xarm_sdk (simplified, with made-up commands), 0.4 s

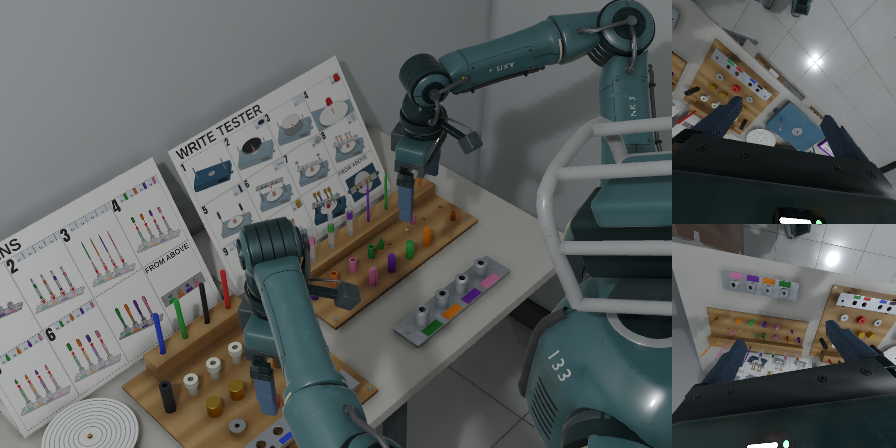R 372 -321 1157, 2 0 -100, 13 99 0, 110. L 453 110 1203, 0 0 -100, 0 100 0, 110. Base. Camera 144 819 2134, 23 -71 -67, -96 -27 -4
right.set_servo_cartesian([372.4, -320.9, 1157.2, -179.9, 1.2, 172.3])
right.set_gripper_position(850)
left.set_servo_cartesian([452.6, 110.2, 1202.8, -179.9, 0.0, -180.0])
left.set_gripper_position(850)
base.move(0.0, 0.0, 0.0)

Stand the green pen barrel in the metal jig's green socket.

right.set_servo_cartesian([344.8, -366.3, 1160.0, -181.6, 1.4, 161.1])
left.set_servo_cartesian([452.7, 110.3, 1203.1, -180.0, 0.0, -180.0])
base.move(0.0, 0.1, 0.0)
